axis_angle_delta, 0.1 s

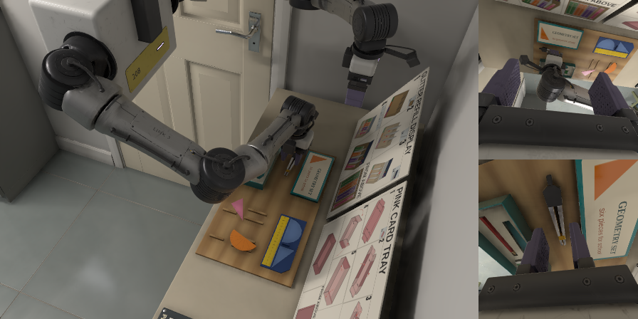R 466 81 53, -1 0 -100, 100 -7 -1, 30. L 606 84 350, 0 0 -100, 0 -100 0, 94. Base. Camera 663 -805 1048, -25 61 -75, 93 37 -1

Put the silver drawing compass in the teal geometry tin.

right position: 0.0 0.0 -0.4; rotation: 0.35 -0.78 -0.52 0.5
left position: 0.0 0.0 0.0
base: 0.0 0.0 0.0
